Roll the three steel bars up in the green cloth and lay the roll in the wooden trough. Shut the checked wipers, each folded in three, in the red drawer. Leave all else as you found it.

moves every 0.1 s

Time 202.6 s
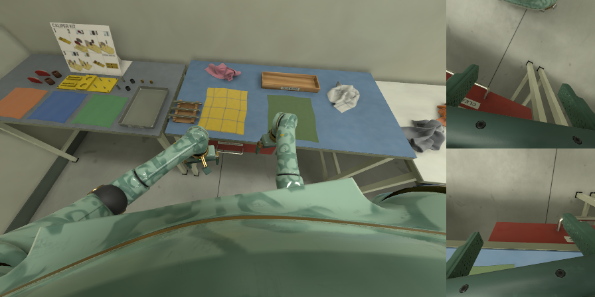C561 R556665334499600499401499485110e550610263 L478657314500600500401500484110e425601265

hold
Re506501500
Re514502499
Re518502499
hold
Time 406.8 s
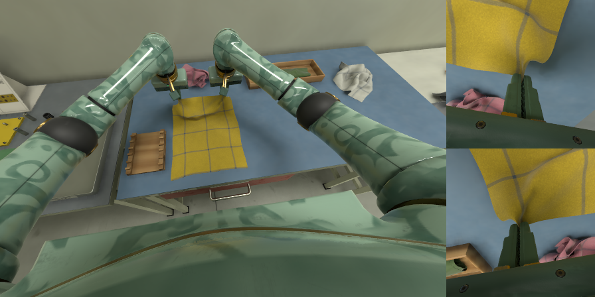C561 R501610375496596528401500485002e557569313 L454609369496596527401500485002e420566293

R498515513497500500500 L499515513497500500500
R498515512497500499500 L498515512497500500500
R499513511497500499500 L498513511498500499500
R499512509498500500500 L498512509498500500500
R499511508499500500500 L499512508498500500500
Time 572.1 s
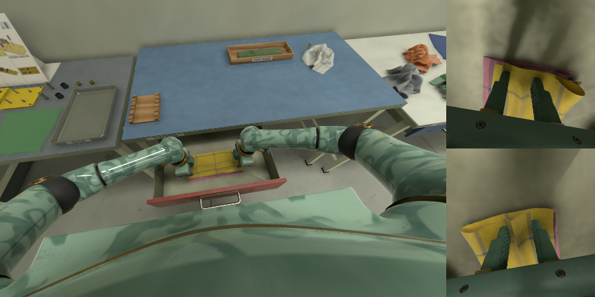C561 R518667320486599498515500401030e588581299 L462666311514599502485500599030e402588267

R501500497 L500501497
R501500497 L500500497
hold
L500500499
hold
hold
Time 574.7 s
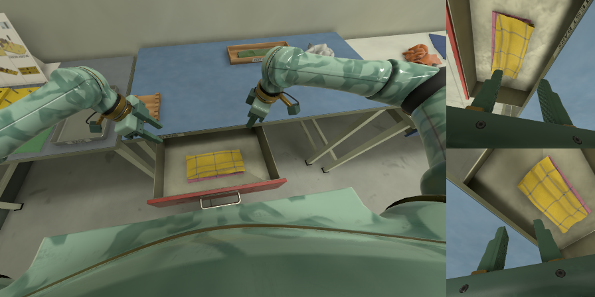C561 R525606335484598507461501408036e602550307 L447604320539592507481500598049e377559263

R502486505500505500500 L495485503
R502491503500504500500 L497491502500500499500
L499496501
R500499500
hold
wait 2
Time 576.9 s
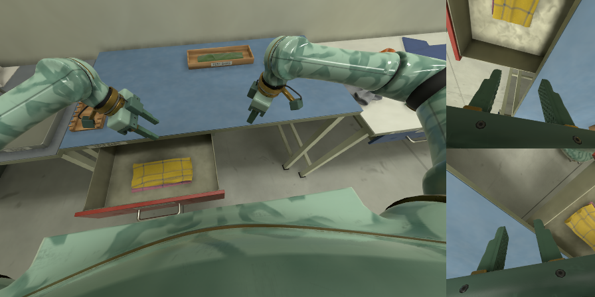C561 R525602336484598508456500410036e603547308 L446599321541591508482500598052e376557263

B502446501
B501450500
B501455500
B501461501
B501467501
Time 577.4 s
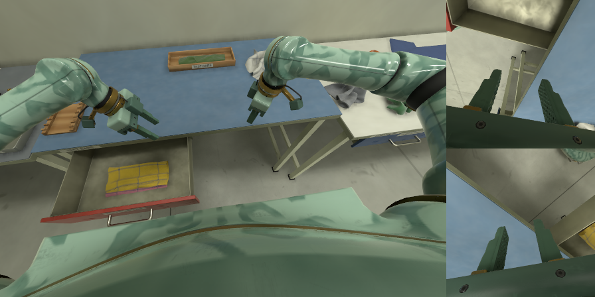C561 R525602336484598508456500410036e602547308 L446599321541591508482500598052e375557263

B501473500
B501480500
B500487500
hold
B501499500
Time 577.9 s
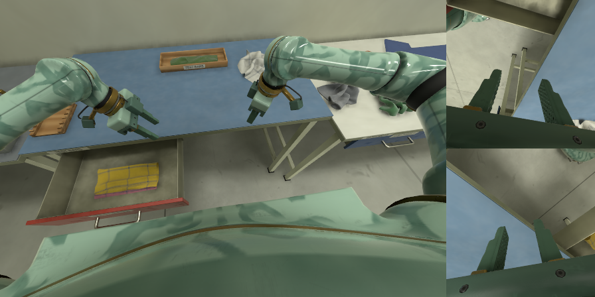C561 R525602336484598508456500410036e602547308 L446599321541591508482500598052e375557263

B504499500
B507497500
B510495500
B513493500
B515492500
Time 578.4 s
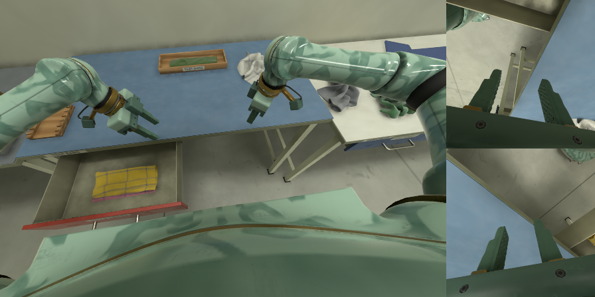C561 R525602336484598508456500410036e603547308 L446599321541591508482500598052e376557263

B517491500
B520490500
B522489500
B523488500
B524487500
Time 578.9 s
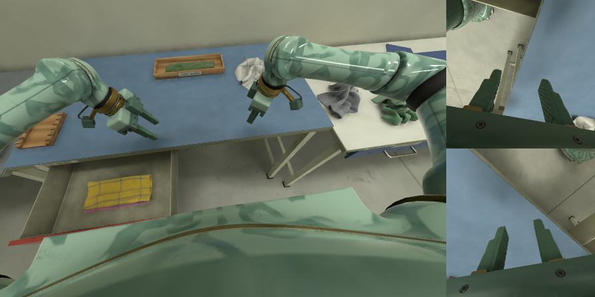C561 R525602336484598508456500410036e603547309 L446599321541591508482500598052e376557264

B526486500
B527486500
B527486500
B528485500
B528485500
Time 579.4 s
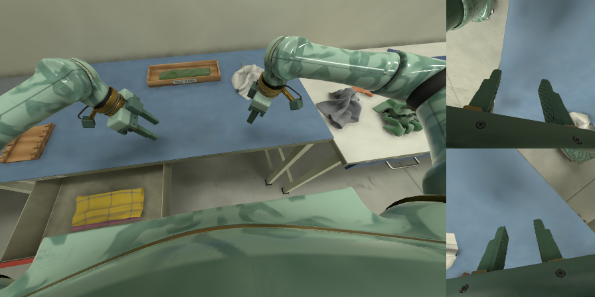C561 R526602336484598508456500410036e603547308 L446599321541591508482500598052e376557263

B528486500
B527486500
B526486500
B525487500
B524488499
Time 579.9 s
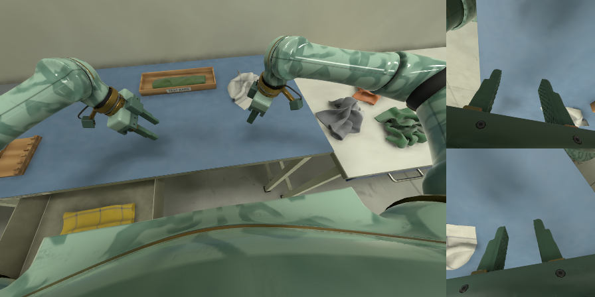C561 R525602336484598508456500410036e603547308 L446599321541591508482500598052e376557263

B522488499
B520489500
B518491500
R500499499 B516492500
B513493500
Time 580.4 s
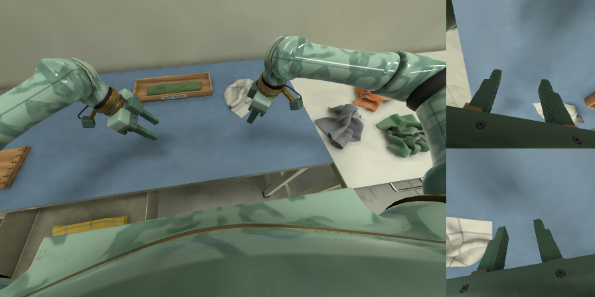C561 R525602336484598508456500410036e603547308 L446599321541591508482500598052e376557263

B511494500
B508496500
B505497500
hold
hold
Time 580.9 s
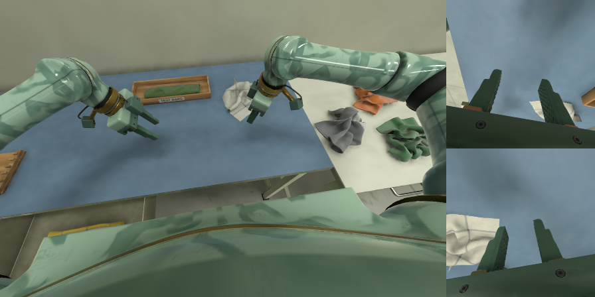C561 R526602336484598508456500410036e603547308 L446599321541591508482500598052e376557263

hold
hold
hold
R500503505500502500500
R499508510500504500500
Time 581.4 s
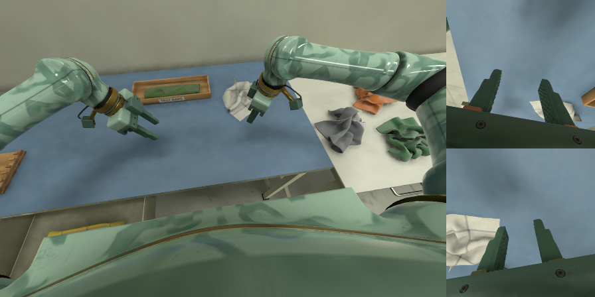C561 R525602337484598508455500411036e602547308 L446599321541591508482500598052e376557263

R498512515500506500500
R498514519500507500500
R497517522500508500500
R497519525500509499500
R497519526500510500500
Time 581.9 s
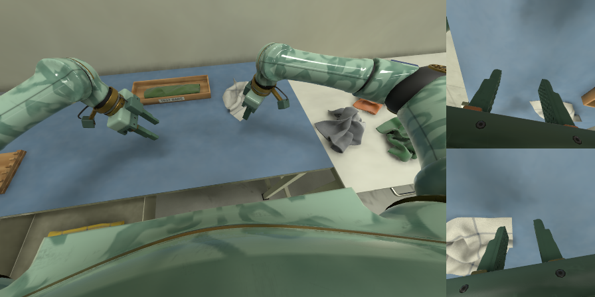C561 R524610347486599509444500417036e596552311 L446599321541591508482500598052e376557263

R497519526500511500500
R497519526500510500500
R497518525501509500500
R497515521501508500500
R498512517500507500500
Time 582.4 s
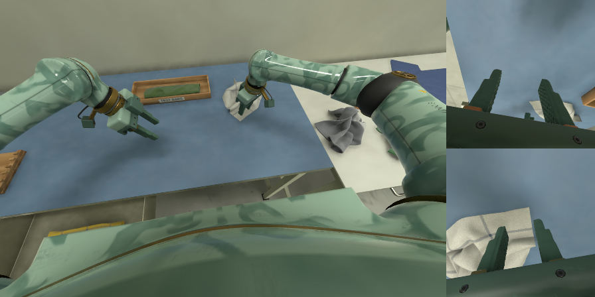C561 R522621362489599511429500430036e587557313 L446599321541591508482500598052e376557263

R499509513500505500500
R499506508501503500500
hold
R500500501
hold
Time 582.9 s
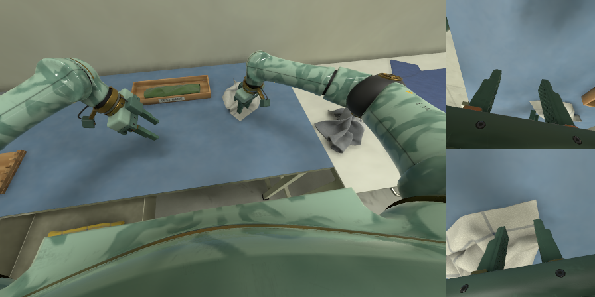C561 R522624366489599512425500434036e584558314 L446599321541591508482500598052e376557263

hold
R500504499
R500509499
R499513499
R499514500
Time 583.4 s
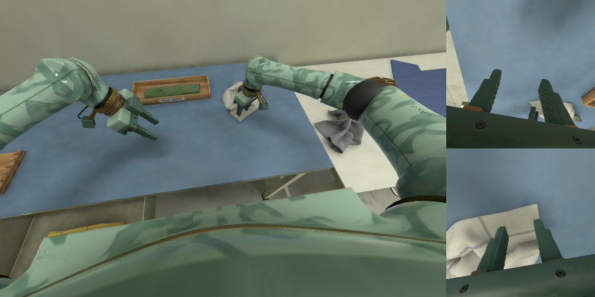C561 R522629366489599512425500434036e583560314 L446599321541591508482500598052e376557263

R499513499
R500511499
R500508500
R500505500
R500503500
